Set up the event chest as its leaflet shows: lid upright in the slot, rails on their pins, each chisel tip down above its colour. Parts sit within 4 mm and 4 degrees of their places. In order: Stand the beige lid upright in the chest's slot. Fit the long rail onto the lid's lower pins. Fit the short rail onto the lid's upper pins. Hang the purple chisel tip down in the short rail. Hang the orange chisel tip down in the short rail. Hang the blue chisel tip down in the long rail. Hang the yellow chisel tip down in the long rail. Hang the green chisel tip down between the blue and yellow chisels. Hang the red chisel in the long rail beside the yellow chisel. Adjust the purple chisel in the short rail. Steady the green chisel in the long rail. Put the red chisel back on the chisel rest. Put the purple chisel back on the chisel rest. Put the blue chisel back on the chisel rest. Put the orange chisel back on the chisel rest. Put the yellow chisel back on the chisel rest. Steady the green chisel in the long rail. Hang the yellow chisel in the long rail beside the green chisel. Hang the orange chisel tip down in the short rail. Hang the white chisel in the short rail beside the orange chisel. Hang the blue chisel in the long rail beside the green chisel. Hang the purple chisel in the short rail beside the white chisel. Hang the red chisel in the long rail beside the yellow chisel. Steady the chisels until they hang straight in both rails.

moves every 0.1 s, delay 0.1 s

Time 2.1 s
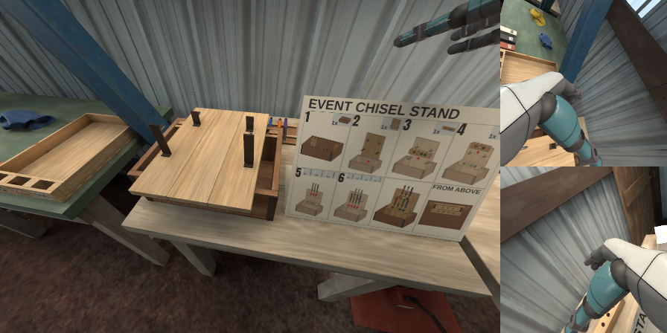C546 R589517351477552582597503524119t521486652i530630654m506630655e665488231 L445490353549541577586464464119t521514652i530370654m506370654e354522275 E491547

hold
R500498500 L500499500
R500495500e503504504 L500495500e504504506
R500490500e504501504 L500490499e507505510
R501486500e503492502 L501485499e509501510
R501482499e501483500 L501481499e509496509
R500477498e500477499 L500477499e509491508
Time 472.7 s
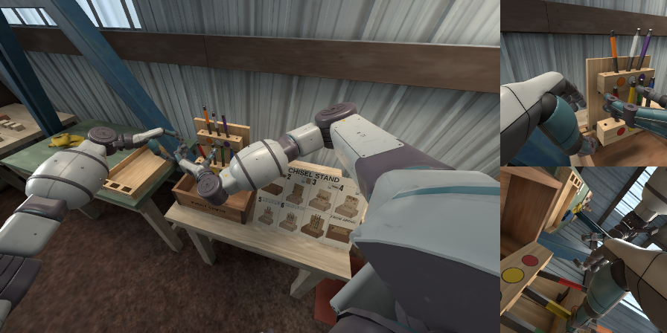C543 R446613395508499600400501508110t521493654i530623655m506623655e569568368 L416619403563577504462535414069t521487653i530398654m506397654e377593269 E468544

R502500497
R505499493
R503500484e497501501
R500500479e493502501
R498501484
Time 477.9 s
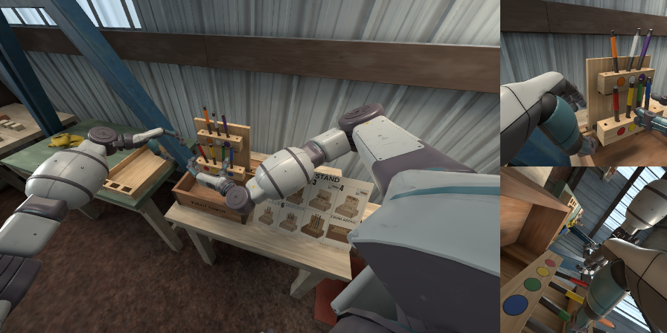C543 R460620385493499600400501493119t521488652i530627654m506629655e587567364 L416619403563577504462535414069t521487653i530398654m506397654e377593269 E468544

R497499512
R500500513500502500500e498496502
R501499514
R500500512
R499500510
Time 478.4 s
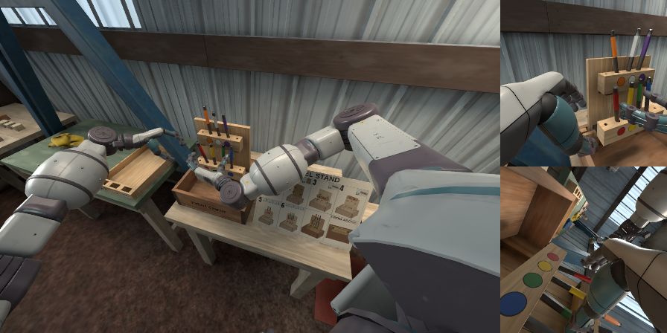C543 R459620392499499600400501499119t521486652i530630654m506630655e583567365 L416619403563577504462535414069t521487653i530398654m506397654e377593269 E468544

R499500507
R500500504
hold
hold
hold
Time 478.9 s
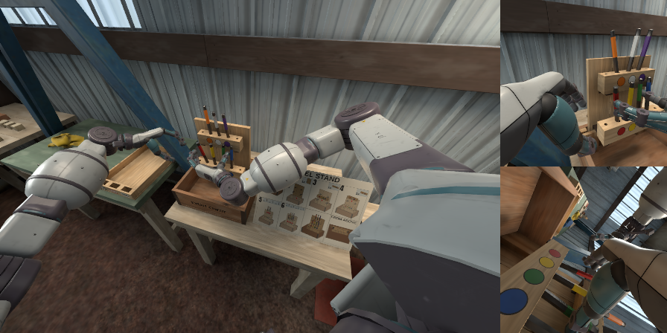C543 R459620395499499600400501499119t521486652i530630654m506630655e584566365 L416619403563577504462535414069t521487653i530398654m506397654e377593269 E468544

R497500498
R494500496
R493500496
R494500496
R496500497
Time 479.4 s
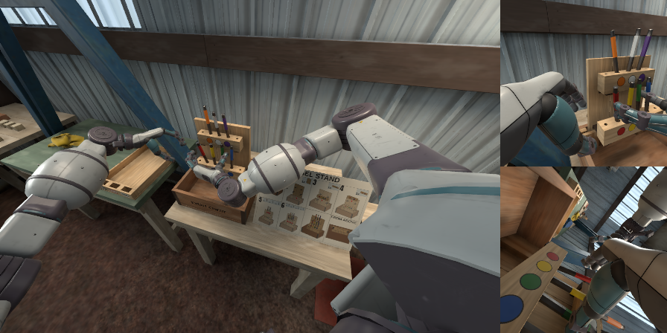C543 R457620394499499600400501499119t521486652i530630654m506630655e582567365 L416619403563577504462535414069t521487653i530398654m506397654e377593269 E468544

R497500498
hold
hold
R500500500
R502500500t501501500
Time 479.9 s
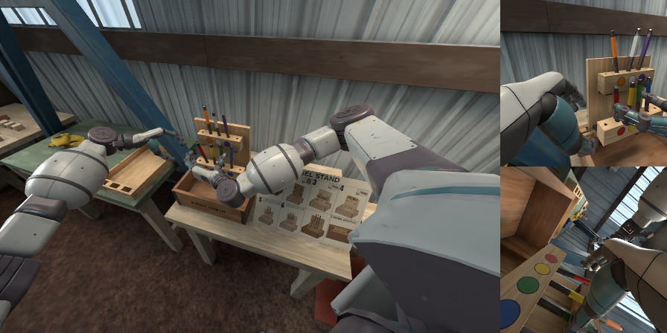C543 R456620393499499600400501499119t521486652i530630654m506630655e581568366 L416619403563577504462535414069t521487653i530398654m506397654e377593269 E468544

R504500500
R505500497
R504500482t500499500e499501500
R502500468e494505501
R500500472e494505501
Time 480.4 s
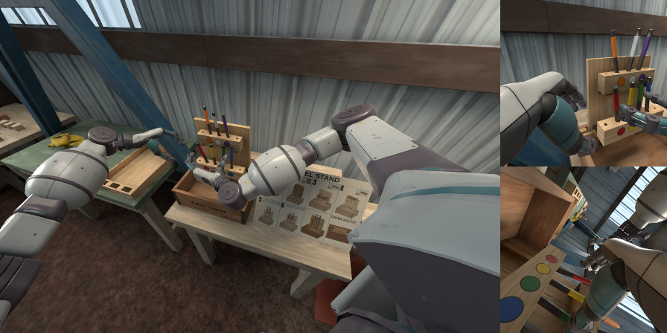C543 R457620389498499600400501498119t522486652i530630654m506630655e582568365 L416619403563577504462535414069t521487653i530398654m506397654e377593269 E468544

hold
hold
hold
hold
hold
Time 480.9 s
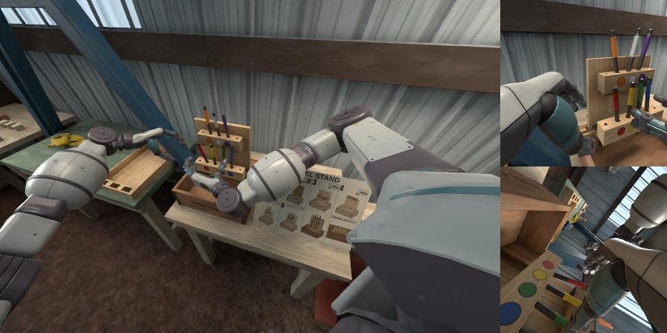C543 R457620384499499600400501499119t522486652i530630654m506630655e580569365 L416619403563577504462535414069t521487653i530398654m506397654e377593269 E468544

R501500502
R502500505
R504500510
R505500513
R504500514
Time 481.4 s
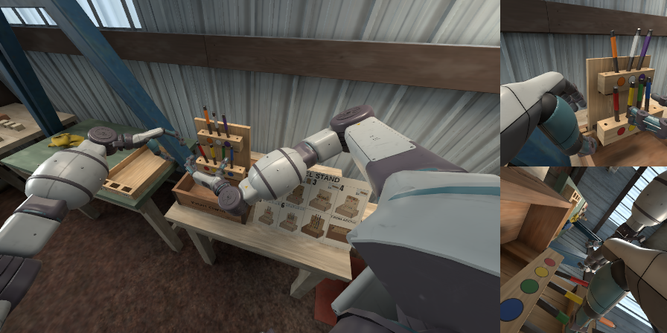C543 R459620387499499600400501499119t522486652i530630654m506630655e582569365 L416619403563577504462535414069t521487653i530398654m506397654e377593269 E468544

R502500514
R500499514
R500500515e501495501
R500500514e501495501
R500500511e501496500
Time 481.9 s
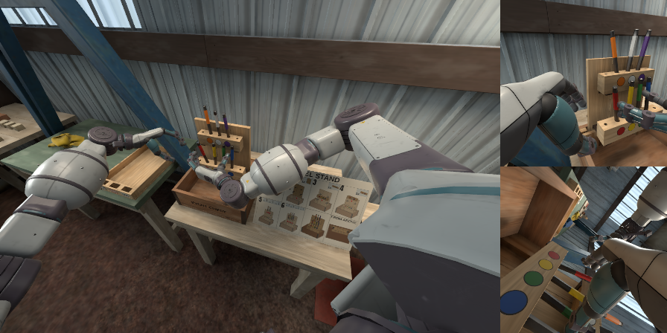C543 R459620394499499600400501499119t521486652i530630654m506630655e584567365 L416619403563577504462535414069t521487653i530398654m506397654e377593269 E468544

R500500507
hold
R499501498500497500500
R498500495500494500500
R499499493500489500500
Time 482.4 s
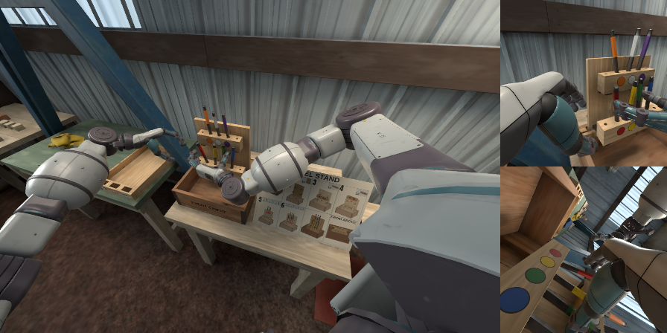C543 R459620396496499600400501496119t521486652i530630654m506630655e585566365 L416619403563577504462535414069t521487653i530398654m506397654e377593269 E468544

R501500491500485500500
R504500491500483500500
R504500492500483500500e526488492
R503500494500487500500
R502501496500491499500
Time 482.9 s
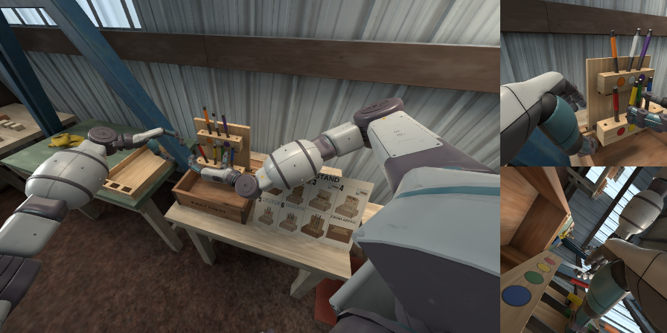C543 R458620391472499596404501472119t521486652i530630654m506630655e596562361 L416619403563577504462535414069t521487653i530398654m506397654e376593269 E468544

R501501498500495499500
hold
hold
hold
hold
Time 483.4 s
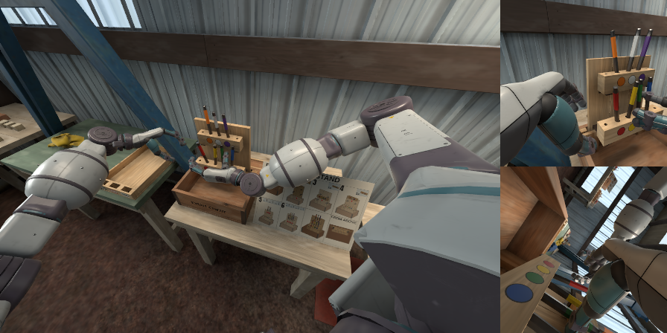C543 R459620390466499594406501466119t521486652i530630654m506630655e600560360 L416619403563577504462535414069t521487653i530398654m506397654e377593269 E468544

hold
hold
hold
hold
hold
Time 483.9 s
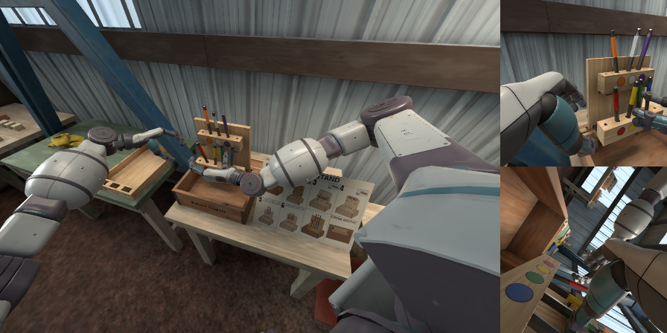C543 R459620390466499594406501466119t521486652i530630654m506630655e600560360 L416619403563577504462535414069t521487653i530398654m506397654e377593269 E468544

hold
hold
hold
hold
hold
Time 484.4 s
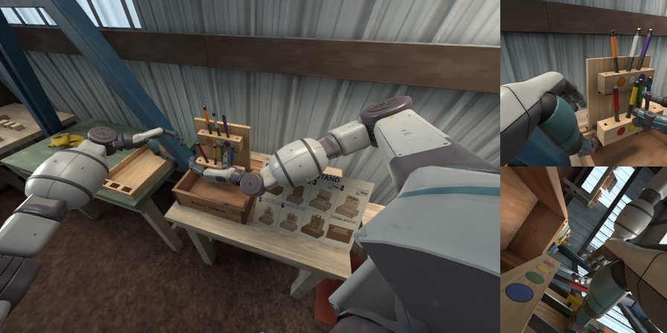C543 R459620390466499594406501466119t521486652i530630654m506630655e600560360 L416619403563577504462535414069t521487653i530398654m506397654e377593269 E468544

hold
hold
hold
hold
hold
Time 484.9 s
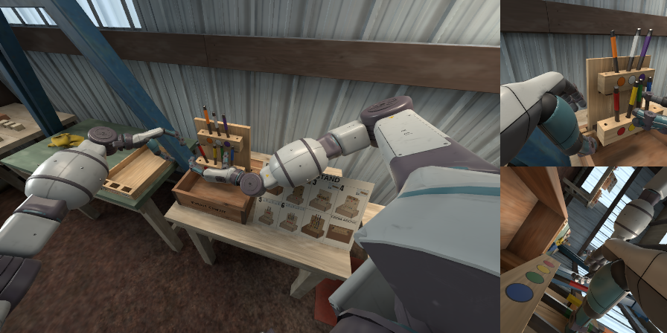C543 R459620390466499594406501466119t521486652i530630654m506630655e600560360 L416619403563577504462535414069t521487653i530398654m506397654e377593269 E468544

hold
hold
hold
hold
hold
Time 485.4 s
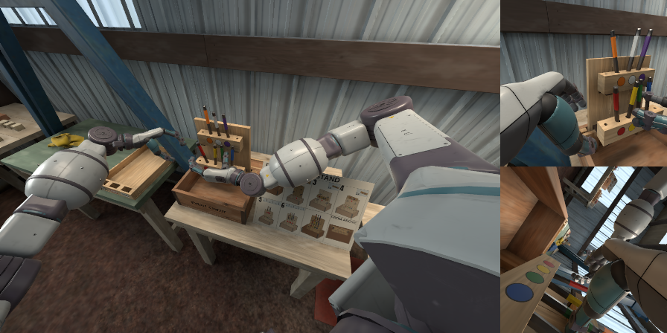C543 R459620390466499594406501466119t521486652i530630654m506630655e600560360 L416619403563577504462535414069t521487653i530398654m506397654e377593269 E468544

hold
hold
hold
hold
hold
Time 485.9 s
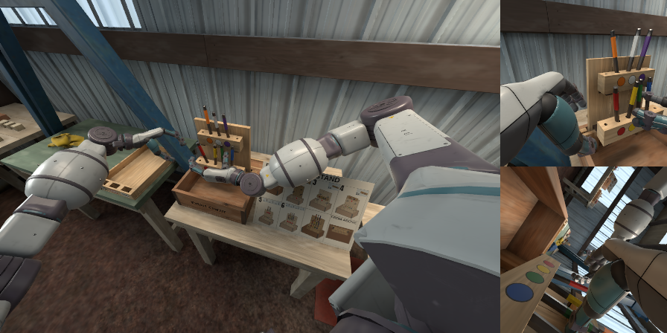C543 R459620390466499594406501466119t521486652i530630654m506630655e600560360 L416619403563577504462535414069t521487653i530398654m506397654e377593269 E468544

hold
hold
hold
hold
hold
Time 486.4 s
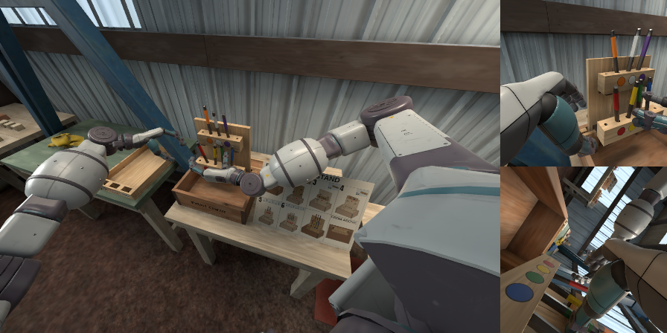C543 R459620390466499594406501466119t521486652i530630654m506630655e600560360 L416619403563577504462535414069t521487653i530398654m506397654e377593269 E468544

hold
hold
hold
hold
hold
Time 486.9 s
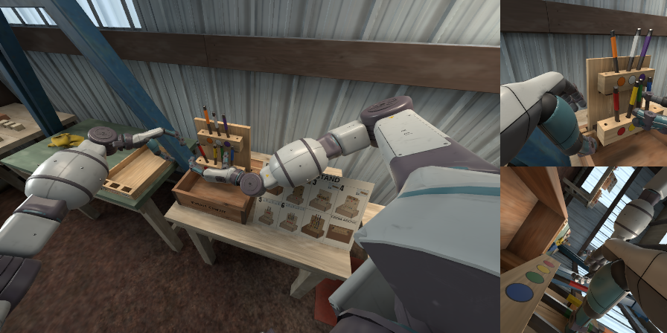C543 R459620390466499594406501466119t521486652i530630654m506630655e600560360 L416619403563577504462535414069t521487653i530398654m506397654e377593269 E468544

hold
hold
hold
hold
hold
